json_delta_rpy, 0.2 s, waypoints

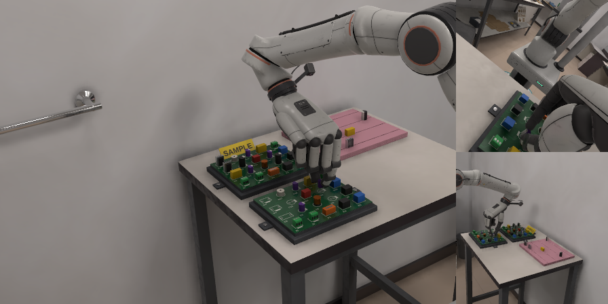R 534 108 56, -5 -1 -100, -99 -11 5, 0, tips 22 52 176, 23 82 177, 9 64 89, -15 61 80, -31 60 72. Base. Camera -331 739 654, 81 -39 -44, -47 -88 -8

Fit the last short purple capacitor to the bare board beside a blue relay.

{"arm": {"position": {"x": -0.4, "y": 0.6, "z": -2.0}, "rotation": {"roll": 0.4, "pitch": -0.2, "yaw": 0.5}, "thumb": {"thumb_x": 0.8, "thumb_y": 8.6, "thumb_z": -2.5}, "index": {"index_x": 1.3, "index_y": -8.8, "index_z": -2.9}, "middle": {"middle_x": -0.1, "middle_y": 0.1, "middle_z": 0.0}, "ring": {"ring_x": -0.2, "ring_y": -0.4, "ring_z": 0.6}, "little": {"little_x": 0.6, "little_y": 0.0, "little_z": -0.1}}, "base": {"forward": -0.1, "left": -0.1, "turn_left": 0.0}}
